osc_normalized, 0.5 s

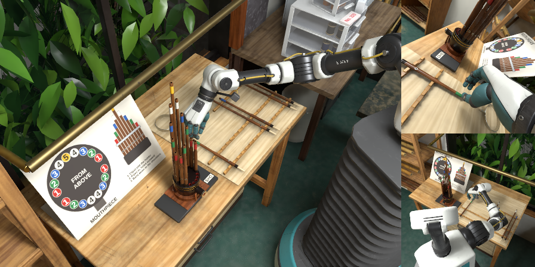R 493 -479 77, 5 3 -100, 90 44 6, 13, tips 14 33 124, 23 61 125, 6 61 125, -10 40 66, -22 39 59. Base. Camera 881 335 1136, -29 -58 -76, -90 44 0

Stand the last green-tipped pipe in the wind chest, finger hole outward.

[-0.002, 0.000, -0.017, -0.003, 0.010, 0.002, 0.74, 0.000, 0.000, 0.000, 0.000, 0.000, 0.000, 0.000, 0.000, 0.000, 0.000, 0.000, 0.000, 0.000, 0.000, 0.000, 0.000, 0.000, 0.000]
